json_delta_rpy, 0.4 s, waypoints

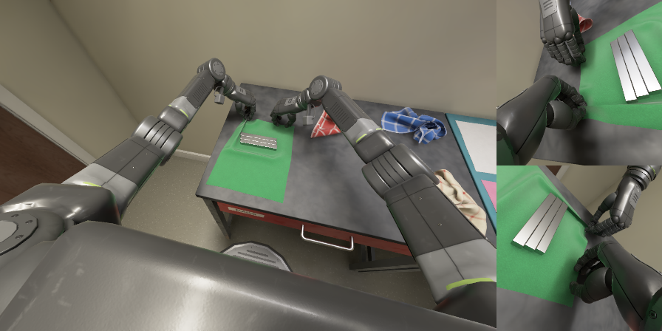R 610 10 859, 16 -4 -99, 13 99 -1, 21, tips 15 30 124, 21 65 125, 4 67 125, -13 65 122, -27 67 109. L 616 163 856, 1 -2 -100, -34 94 -2, 0, tips 17 -48 121, 23 -58 126, 5 -47 121, -13 -49 122, -28 -52 110. Base. Head 14 58. Camera 68 17 1410, 50 13 -86, 24 -97 0

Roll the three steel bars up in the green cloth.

{"right": {"position": {"x": 0.0, "y": 1.4, "z": -0.3}, "grip": 0.17, "thumb": {"thumb_x": 0.1, "thumb_y": 3.7, "thumb_z": 0.1}, "index": {"index_x": 0.0, "index_y": -2.6, "index_z": 0.3}, "middle": {"middle_x": 0.0, "middle_y": -3.5, "middle_z": 0.0}, "ring": {"ring_x": 0.0, "ring_y": -0.6, "ring_z": 0.0}, "little": {"little_x": 0.3, "little_y": -0.5, "little_z": 0.0}}, "left": {"position": {"x": -0.2, "y": 0.3, "z": -2.5}, "rotation": {"roll": 0.2, "pitch": 0.1, "yaw": 0.0}, "thumb": {"thumb_x": 3.0, "thumb_y": -27.0, "thumb_z": -16.0}, "index": {"index_x": -3.7, "index_y": 23.5, "index_z": -10.3}, "middle": {"middle_x": 0.1, "middle_y": 0.4, "middle_z": -0.5}, "ring": {"ring_x": 0.0, "ring_y": 0.1, "ring_z": 0.0}, "little": {"little_x": 0.1, "little_y": 0.0, "little_z": 0.0}}}
